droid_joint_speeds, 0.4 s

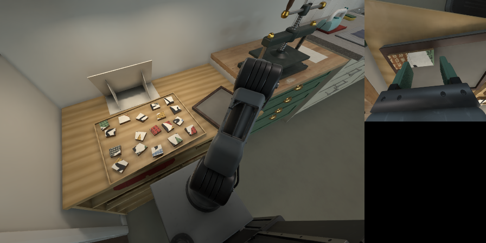R joints 55 41 87 1 52 107, 361 -425 61, 1 0 -100, -30 95 0, 61. Torso joints 448. Base. Head -27 54. Camera 4 132 666, 52 -27 -81, -46 -89 0

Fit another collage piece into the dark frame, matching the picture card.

[-0.37, -0.32, 0.54, -0.02, -0.23, -0.42, 0.44, 0.000, 0.000, 0.000, 0.000, 0.00, 0.00]
